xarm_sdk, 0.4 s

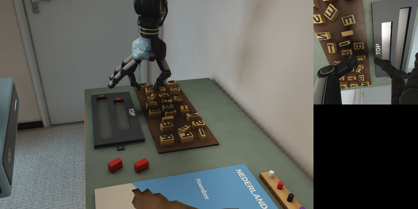R 575 298 119, -4 1 -100, -95 30 4, 43, tips 0 -34 176, 30 125 157, 0 32 178, -30 125 157. Camera 285 -516 536, 32 81 -50, 93 -37 1
arm.set_servo_cartesian([575.1, 298.4, 119.5, 177.5, -0.2, -107.8])
arm.set_gripper_position(240)
arm.move_thumb(0.0, -34.1, 175.6)
arm.move_index(30.3, 124.6, 156.7)
arm.move_middle(0.0, 32.2, 177.6)
arm.move_ring(-30.3, 124.6, 156.6)

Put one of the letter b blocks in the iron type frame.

arm.set_servo_cartesian([596.9, 276.4, 82.1, 177.2, -0.2, -101.4])
arm.set_gripper_position(244)
arm.move_thumb(0.0, -35.0, 175.8)
arm.move_index(30.3, 125.1, 156.7)
arm.move_middle(0.0, 32.6, 177.7)
arm.move_ring(-30.3, 125.1, 156.7)
